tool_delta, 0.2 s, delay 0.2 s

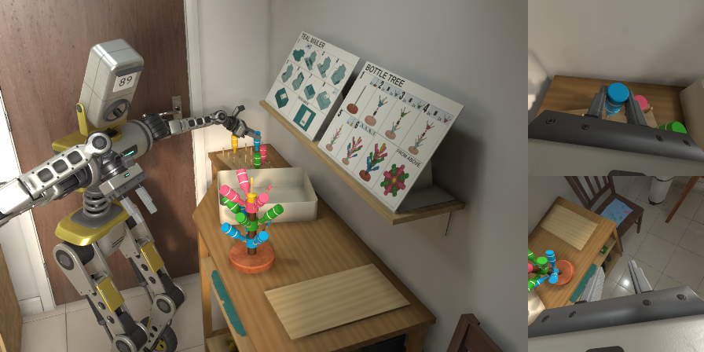R -297 673 1042, 54 79 -27, -45 0 -89, 43. L -20 911 2093, 84 51 20, 22 1 -97, 31. Base. Camera 1047, 1 47 88, 100 -1 0

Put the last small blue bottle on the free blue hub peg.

R500500500 L518557456486489513495 B500500500
